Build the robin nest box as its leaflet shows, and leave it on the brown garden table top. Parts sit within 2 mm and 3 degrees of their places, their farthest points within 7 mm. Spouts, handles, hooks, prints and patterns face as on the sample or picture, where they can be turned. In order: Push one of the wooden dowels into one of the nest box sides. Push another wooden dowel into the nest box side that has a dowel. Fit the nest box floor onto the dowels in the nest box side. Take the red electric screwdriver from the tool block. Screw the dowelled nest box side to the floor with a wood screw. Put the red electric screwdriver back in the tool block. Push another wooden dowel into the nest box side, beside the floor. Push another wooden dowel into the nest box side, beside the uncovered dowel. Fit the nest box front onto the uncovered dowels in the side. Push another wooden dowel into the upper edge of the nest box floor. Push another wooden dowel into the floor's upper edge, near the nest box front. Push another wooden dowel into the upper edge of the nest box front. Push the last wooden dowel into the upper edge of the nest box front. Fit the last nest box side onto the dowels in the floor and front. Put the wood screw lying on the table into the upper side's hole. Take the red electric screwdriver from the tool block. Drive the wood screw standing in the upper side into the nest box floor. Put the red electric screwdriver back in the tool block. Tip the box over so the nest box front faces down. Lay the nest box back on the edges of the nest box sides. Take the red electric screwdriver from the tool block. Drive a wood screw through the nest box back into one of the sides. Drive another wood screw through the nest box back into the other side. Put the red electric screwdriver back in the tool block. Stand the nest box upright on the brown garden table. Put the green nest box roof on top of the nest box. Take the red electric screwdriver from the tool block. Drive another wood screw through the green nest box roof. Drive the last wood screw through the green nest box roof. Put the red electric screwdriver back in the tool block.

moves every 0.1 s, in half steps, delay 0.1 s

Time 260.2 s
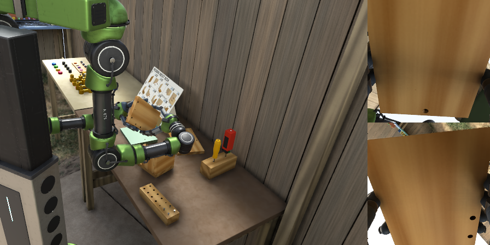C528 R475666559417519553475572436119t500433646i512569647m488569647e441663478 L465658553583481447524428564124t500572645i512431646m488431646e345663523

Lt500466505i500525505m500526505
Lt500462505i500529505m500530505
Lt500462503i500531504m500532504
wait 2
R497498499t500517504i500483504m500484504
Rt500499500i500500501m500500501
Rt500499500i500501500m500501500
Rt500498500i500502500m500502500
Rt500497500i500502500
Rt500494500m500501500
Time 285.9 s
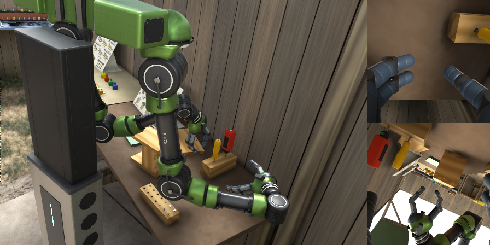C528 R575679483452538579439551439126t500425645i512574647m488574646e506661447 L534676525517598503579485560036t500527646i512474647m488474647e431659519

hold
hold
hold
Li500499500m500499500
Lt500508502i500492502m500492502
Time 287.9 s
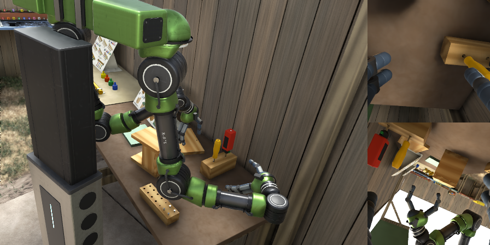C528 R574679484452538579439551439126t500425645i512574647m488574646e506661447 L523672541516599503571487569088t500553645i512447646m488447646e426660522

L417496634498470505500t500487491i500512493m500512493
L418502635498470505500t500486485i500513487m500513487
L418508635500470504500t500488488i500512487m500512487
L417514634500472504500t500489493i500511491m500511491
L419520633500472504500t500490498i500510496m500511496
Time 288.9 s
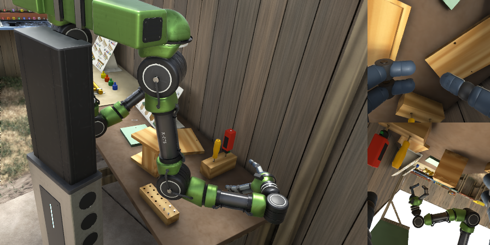C528 R574678484452538579439551439126t500425645i512574647m488574646e506661447 L492677592509600503540494592023t500519627i512479629m488479629e417661529

L420538630500472504500t500502502i500500501m500500501
L420540630498472505500t500493496i500505498m500505498
L420544630498472505500t500499500i500500501m500500501
L422548629500472504500t500495498i500503499m500503499
L423552627500472504500t500503502i500500501m500500501
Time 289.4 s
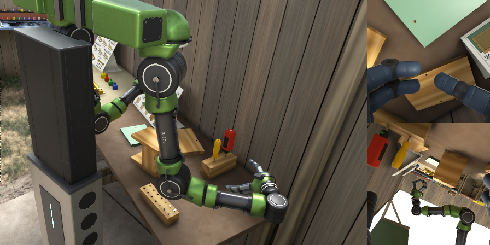C528 R574678484452538579439551439126t500425645i512574647m488574646e506661447 L477685617506600502522497597015t500515628i512483630m488483630e417661536

L424556624500472504500t500503502
L424558624499472503500m500499501
L425564622499472503500
L427568621499472503500
L428572618500474504500
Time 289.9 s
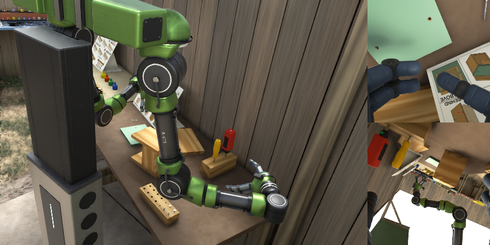C528 R574678484452538579439551439126t500425645i512574647m488574646e506661447 L461698643503600501502499600017t500518630i512483630m488483631e419657549

L429576616500474504500
L431580613500476504500
L435584607499476503500
L446586586499482503500
L461586560501486502500
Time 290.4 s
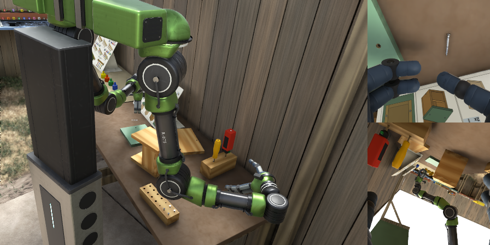C528 R574678484452538579439551439126t500425645i512574647m488574646e506661447 L449712663501600500487500599017t500518630i512483630m488483631e420652562

L479576534
L491562514
L497540503
hold
hold
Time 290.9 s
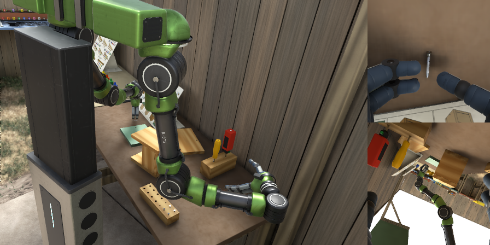C528 R574678484452538579439551439126t500425645i512574647m488574646e506661447 L445725669500600500483500598017t500518630i512483630m488483631e421646572

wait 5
L499498498
hold
hold
L497510497500496500500
L494520496
L494526496499494498500
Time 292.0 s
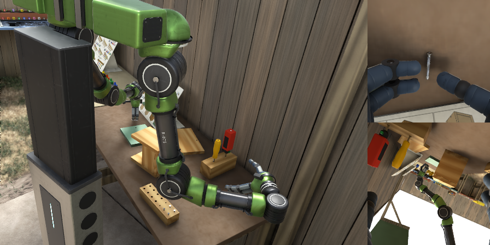C528 R574678484452538579439551439126t500425645i512574647m488574646e506661447 L445726669500600500482500598017t500518630i512483630m488483631e421645572

L495526498
L497522499
L497516499500500500500
hold
L497504499
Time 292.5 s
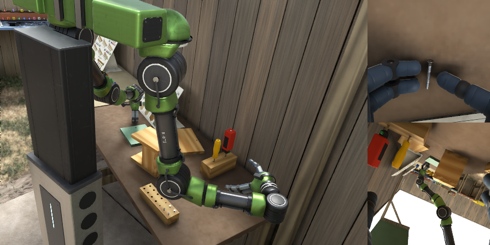C528 R574678484452538579439551439126t500425645i512574647m488574646e506661447 L444731668500600500480500598017t500518630i512483630m488483631e422644574

hold
hold
Lt500501500
hold
hold
hold
Lt500501501
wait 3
Lt500496501i500505500m500505500
hold
Lt500495500i500505500m500505500
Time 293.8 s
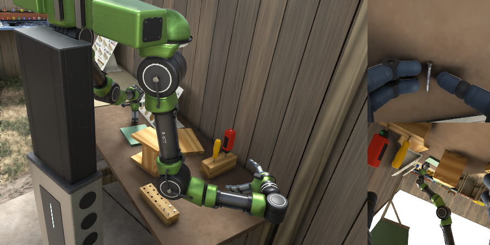C528 R574678484452538579439551439126t500425645i512574647m488574646e506661447 L444731668500600500480500598016t500517629i512484630m488484631e422644575

Lt500495500i500505500m500505500
Lt500495500i500505500m500505500
Lt500495500i500505500m500505500
Lt500495500i500505500m500505500
Lt500499500i500501500m500501500
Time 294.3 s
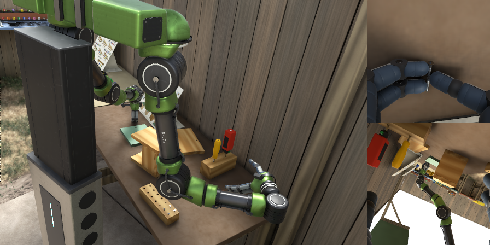C528 R574678484452538579439551439126t500425645i512574647m488574646e506661447 L444731668500600500480500598000t500509629i512492631m488492631e422644575

L499500498t500499499i500501499m500502499
Lt500498498i500502498m500502498
hold
Lt500498500i500502499m500502499
Lt500499500
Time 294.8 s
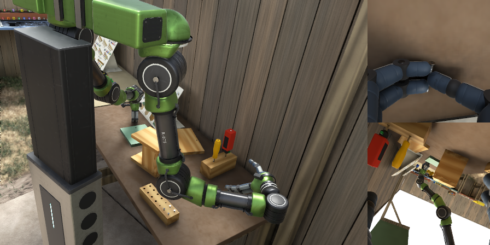C528 R574678484452538579439551439126t500425645i512574647m488574646e506661447 L444731668500600500480500598000t500507628i512493630m488493630e422644575

hold
hold
L497492499
L497486499
L497478499
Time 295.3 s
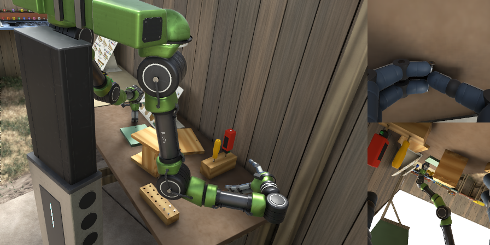C528 R574678484452538579439551439126t500425645i512574647m488574646e506661447 L444731668500600500480500598000t500507629i512493630m488493631e422644575

L497476499
L497474497
L497474497
L497474499
L497476499
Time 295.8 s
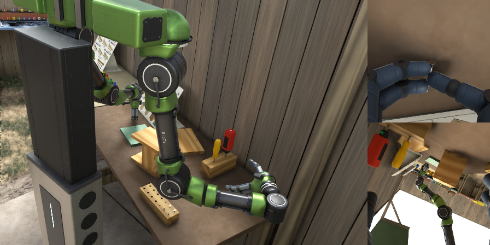C528 R574678484452538579439551439126t500425645i512574647m488574646e506661447 L444727668500600500480500598000t500507629i512493631m488493631e421645573

L497482499
hold
L499494498
hold
hold
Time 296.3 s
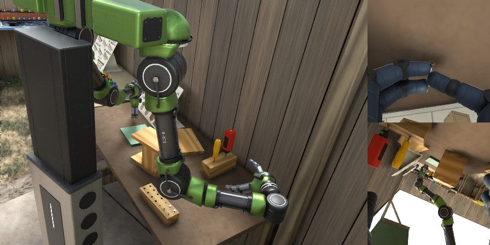C528 R574678484452538579439551439126t500425645i512574647m488574646e506661447 L444724668500600500480500598000t500507629i512493631m488493631e421646572

R497498499
R497490499e500490500 L499490498e501488504
R497474499e500474500 L499474498e501472504
R497454499e502456499 L499452498e501456502
R499436498e502446499 L497436499e500446500
R499430498e502442499 L497428499e500442500
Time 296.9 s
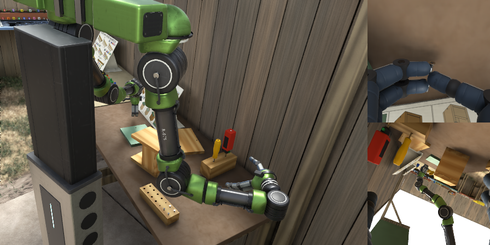C528 R574674484452538579439551439126t500425645i512574647m488574646e506658447 L444720668500600500480500598000t500507629i512493631m488493631e421643572

R499432498e502442499 L497432499e501440502
R497438499e500442500 L497438499e501440502
R497450499e502442499 L499450498e502438506
R497466499e502454499 L499466498e503450507
hold
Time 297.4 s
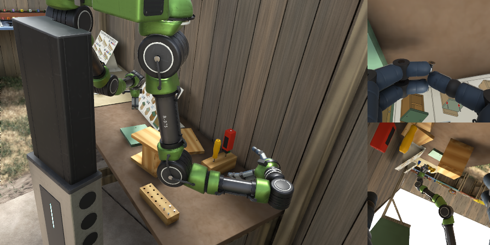C528 R574662484452538579439551439126t500425645i512574647m488574646e506647447 L444708668500600500480500598000t500507629i512493631m488493631e421632571

hold
hold
hold
L505486481505504507500
L516474459510510513500
L529456426515518522500
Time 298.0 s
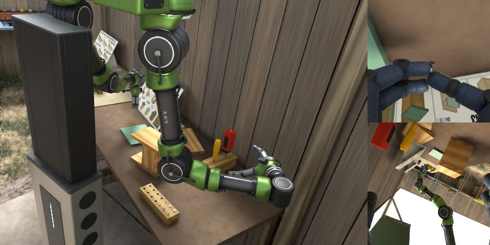C528 R574661484452538579439551439126t500425645i512574647m488574646e506644447 L444707668500600500481500598000t500507629i512493631m488493631e421629571

L540442400519524531500
L548434382523528536500
L553432372524530540500i500503498m500503498
L553436367526532544500t500498499
L554440363526534544500
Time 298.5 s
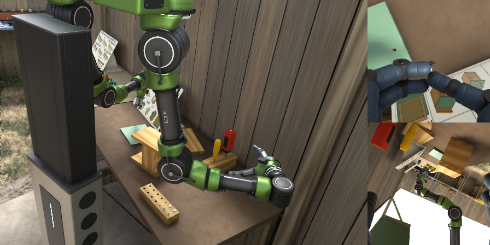C528 R574661484452538579439551439126t500425645i512574647m488574646e506644447 L452697651482597513497486599000t500507629i512493630m488493631e421639551

L555446362526534545500
L555450360526534545500
L557454360528534545500
L556456358528534545500
L556460358528534545500
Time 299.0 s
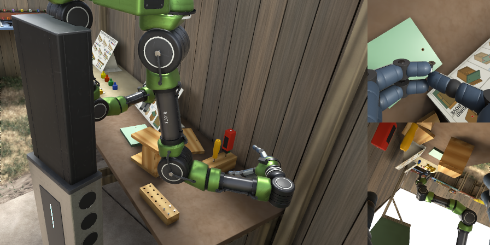C528 R574661484452538579439551439126t500425645i512574647m488574646e506644447 L463686626460584536525472593000t500507629i512493630m488493631e416644532

L556462358526536545500
L554466358526536545500
L556468358529536547500
L553472357529536547500
L555474356529536547500
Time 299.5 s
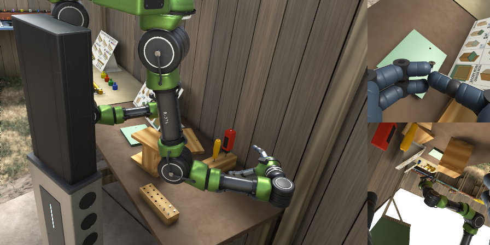C528 R574661484452538579439551439126t500425645i512574647m488574646e506644447 L474678600449561560555469578000t500507629i512493630m488493631e412645524

L555480356529534547500
L555482356529534547500
L554488354529536547500
L554494354527536547500
L553500355527536547500
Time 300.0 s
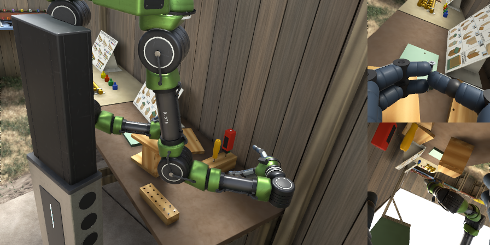C528 R574661484452538579439551439126t500425645i512574647m488574646e506644447 L486674573451531581579477556000t500507629i512493630m488493631e414645521

L551508362526534545500
L541522385524528538500
L530538413518522529500
L518548448
L509550473
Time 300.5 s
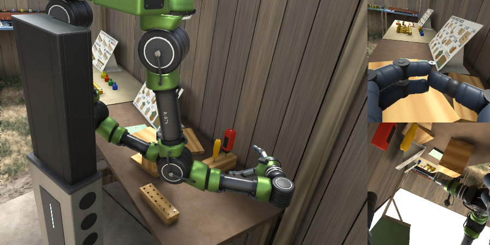C528 R574661483452538579439551439126t500425645i512574647m488574646e506644447 L496675549465505594593494535000t500507629i512493630m488493631e422644515

L503536490
L497522497t500500501
hold
hold
L497500499500500500500i500502499
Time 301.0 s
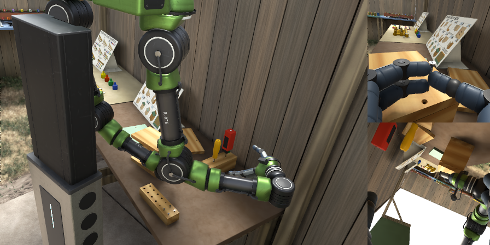C528 R574661484452538579439551439126t500425645i512574647m488574646e506644447 L498682546467502595594497533000t500508629i512494630m488493630e426642513

hold
hold
L498504501t500498499m500501499
L496508500
L496512500
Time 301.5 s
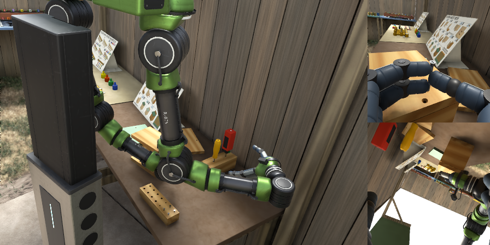C528 R574661484452538579439551439126t500425645i512574647m488574646e506644447 L498682546467502595595497533000t500508630i512494630m488494630e427642513

L496514500
L496514500
L497514499
L497514499500500500500
L497514499
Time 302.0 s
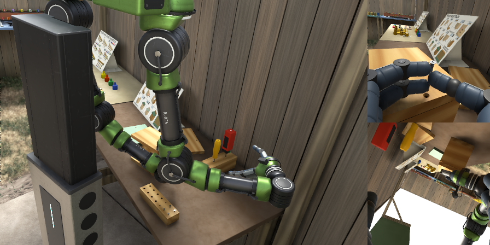C528 R574661484452538579439551439126t500425645i512574647m488574646e506644447 L497685546467502595595497533000t500508630i512494630m488493630e428642512

L497510499
hold
hold
hold
hold
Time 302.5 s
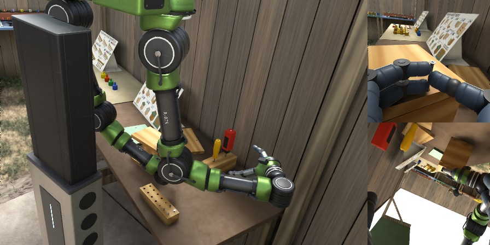C528 R574661484452538579439551439126t500425645i512574647m488574646e506644447 L498687546467502595595497533000t500508630i512494630m488493630e429641512

hold
hold
L494500502
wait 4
Lt500499499i500501500m500501500
Lt500500501i500501500m500500501
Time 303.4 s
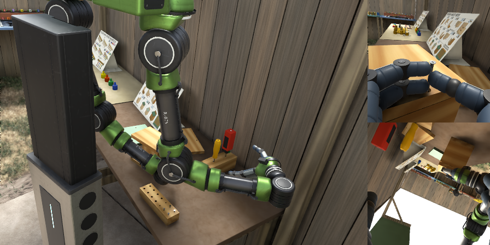C528 R574661484452538579439551439126t500425645i512574647m488574646e506644447 L497687546467502595595497533000t500508630i512494630m488493630e429642512

Lt500502500i500498500m500498500
Lt500503500i500497500m500497500
Lt500505500i500495500m500495500
Lt500506500i500494500m500493500
Lm500494500
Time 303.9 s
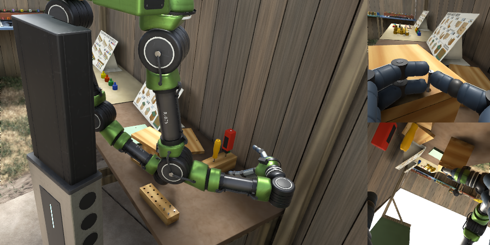C528 R574661484452538579439551439126t500425645i512574647m488574646e506644447 L497687546467502595595497533003t500511630i512491631m488491631e429642512

Lm500495500
Lm500499500
Li500499500
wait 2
L497480499
L497460499
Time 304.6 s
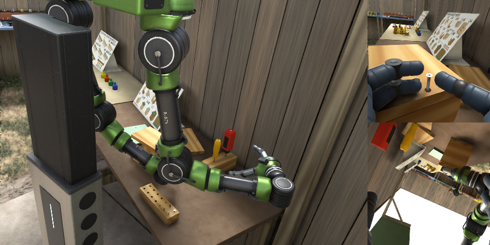C528 R574661484452538579439551439126t500425645i512574647m488574646e506644447 L497687546467502595595497533012t500515630i512486631m488485631e429642512

L497438499m500501500
L497426499
L496428500
L496438501
L496460501
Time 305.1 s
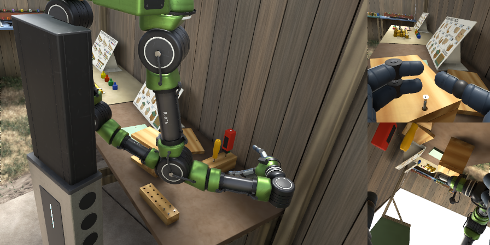C528 R574661484452538579439551439126t500425645i512574647m488574646e506644447 L497677546468502595595497533012t500515630i512486631m488486630e423643514

hold
hold
hold
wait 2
Lt500507506i500493506m500493506
Lt500526516i500475516m500475516
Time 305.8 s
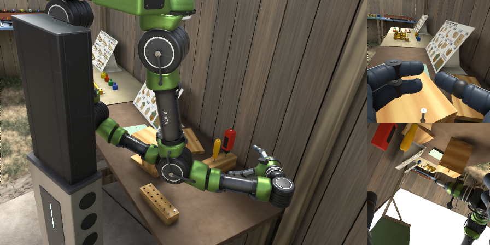C528 R574661484452538579439551439126t500425645i512574647m488574646e506644447 L497672546467502595595497533012t500515630i512486631m488486630e422644515

Lt500546517i500459517m500459517
Lt500547509i500454509m500454509
Li500468501m500468501
Lt500517497i500479497m500479497
Lt500508498i500490498m500490498
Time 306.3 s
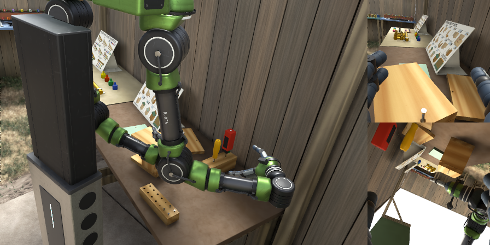C528 R574661484452538579439551439126t500425645i512574647m488574646e506644447 L497672546467501595595497533114t500567648i512436649m488436649e422644515

hold
R498500501499500498500t500505500i500496500m500495500
R496502506497494493500t500512500i500488500m500487500
R496504512492488484500t500512500i500488500m500488500
R494504524485478472500t500511500i500489500m500488500
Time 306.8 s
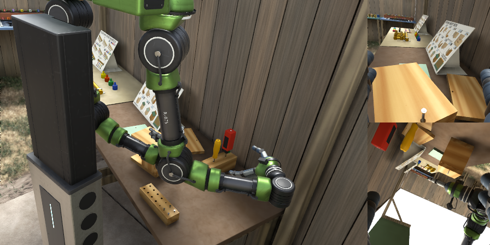C528 R574661484452539579440551439119t500431646i512568647m488568647e506644447 L497672546467501595595497533126t500575646i512426647m488426646e422644515

R493502537481470462500t500511500i500489500m500488500
R490496551478464455500t500511500i500489500m500488500
R488490567477460451500t500511500i500489500m500488500
R486484585474458450500t500511500i500489500m500488500
R486480602472458451500t500511500i500489500m500488500
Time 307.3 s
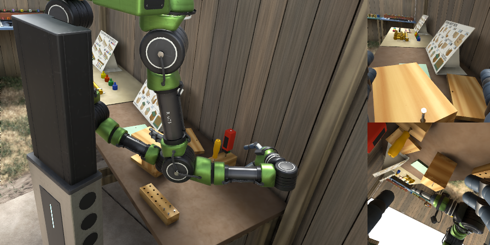C528 R573662491450559564465554423083t500449646i512550647m488549647e509643449 L497672546467501595595497533126t500575646i512426647m488426646e422644515

R491480620472460451500t500511500i500489500m500495500
R496484633473462453500t500505500i500495500m500495500
R503492639474462455500t500504500i500495500m500496500
R509498643474464456500t500507499i500495499m500493499
R513504643477464458500t500502500i500498500m500498500
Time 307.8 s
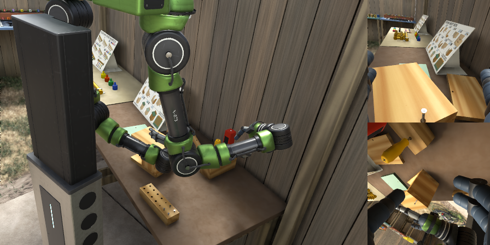C528 R572660512459583538505544410059t500461646i512538647m488537647e513642457 L497672546467501595595497533126t500575646i512426647m488426646e422644515

R516506644478466459500
R516508644478464459500
R514506645478462459500
R509504645478460459500
R504502642478458461500
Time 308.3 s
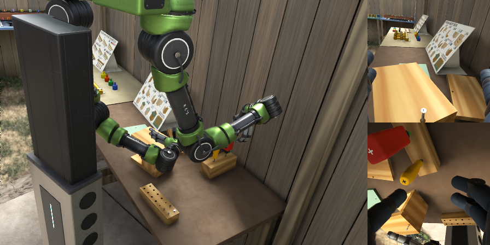C528 R576663542480597514539521410055t500464646i512536647m488535647e525635475 L497672546468501595595497533126t500575646i512426647m488426646e422644515

R499502629480462465500
R496504609484466470500
R494516573489476478500
R496526540
R497526514
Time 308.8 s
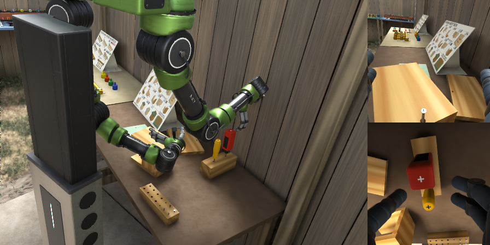C528 R576664564498600500561501421055t500464646i512536647m488535647e528628490 L497672546468502595595497533126t500575646i512426647m488426646e422644515

R497516503
hold
hold
hold
hold
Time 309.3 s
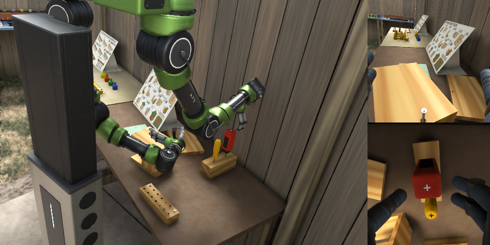C528 R576667565500600500562500422055t500464646i512536647m488535647e528628490 L497672546467501595595497533126t500575646i512426647m488426646e422644515

R494516500501500497500
R494536500502500495500
R491560499
R494578500503500497500
R495588498 L497498499
